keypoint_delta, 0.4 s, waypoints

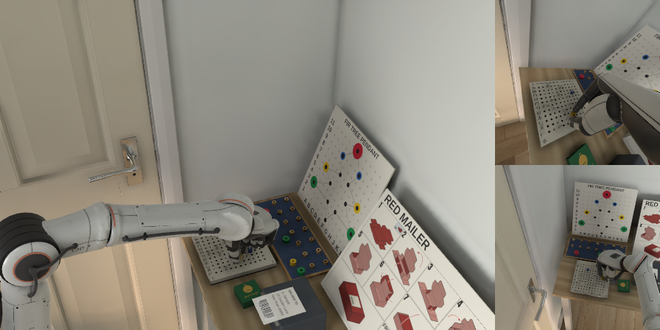R -40 1115 1086, -11 99 5, 43 0 90, 2, tips 22 49 177, 22 82 179, 9 62 97, -14 59 86, -30 57 78. Base. Camera 1169, -1 61 79, 100 2 0

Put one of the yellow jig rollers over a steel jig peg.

R500509500502501503498501495t500505499i500496499m500500500r500500501l500500501 B500500500
